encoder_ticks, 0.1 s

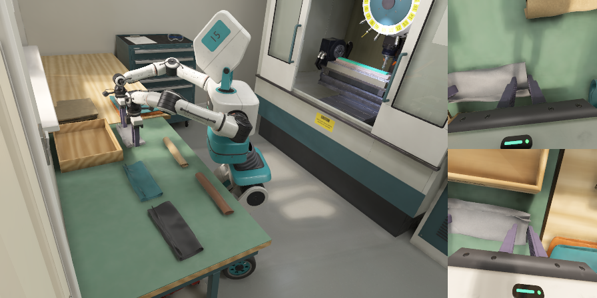R joints 108 33 -124 60 -61 78 0, 588 -292 14, -2 6 -100, 34 -94 -6, 29. L joints 110 -9 -120 60 125 -71 79, 508 -80 14, 2 -5 -100, -34 94 -6, 31. Torso joints 229. Base. Camera 363 1351 837, -19 -84 -51, -98 17 8
3277,2419,641,2735,1352,2933,2046,29,3294,1946,688,2734,3469,1246,2943,31,229,0,0,2048

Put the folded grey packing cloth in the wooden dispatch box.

3275,2419,644,2737,1356,2932,2047,26,3291,1943,689,2729,3467,1248,2943,28,228,0,0,2048
